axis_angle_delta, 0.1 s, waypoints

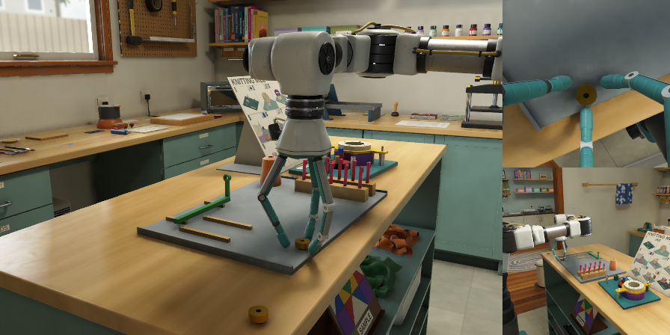R 483 98 22, 0 0 -100, -91 -42 0, 38, tips 0 -26 199, 22 13 199, -22 13 200. Camera 278 780 311, 39 -89 -23, -92 -40 -1

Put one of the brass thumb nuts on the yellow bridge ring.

position: 0.0 0.0 0.1; rotation: -0.42 0.33 -0.85 0.7; gripper: 3.5; thumb: 0.0 0.2 0.0; index: -0.2 -0.1 0.0; middle: 0.3 -0.2 0.0
